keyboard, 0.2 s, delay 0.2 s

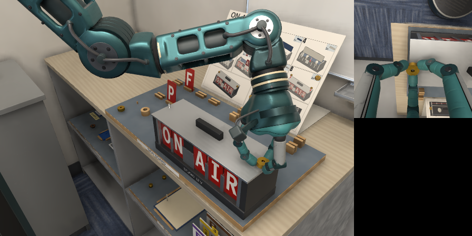R 145 404 422, 0 100 1, -21 -1 98, 19, tips 0 -18 151, 15 9 151, -16 9 152. Base. Camera 555, -3 57 82, 100 6 0

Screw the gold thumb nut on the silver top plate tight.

> r1 s1 e23 x15
